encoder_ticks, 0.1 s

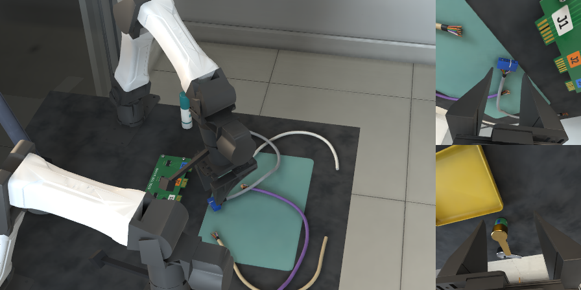R joints 2 22 78 79 93 2, 394 -296 121, 3 -5 -100, 1 100 -5, 75. L joints 34 21 98 60 100 83, 350 91 37, 11 14 -98, -76 65 1, 46. Camera 762 -874 1116, -28 69 -67, 94 35 -4
2071,2301,2933,2942,3108,2074,75,2433,2287,3159,2736,3189,2994,46

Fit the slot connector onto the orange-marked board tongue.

2071,2301,2933,2942,3108,2074,75,2432,2296,3174,2712,3188,2989,46
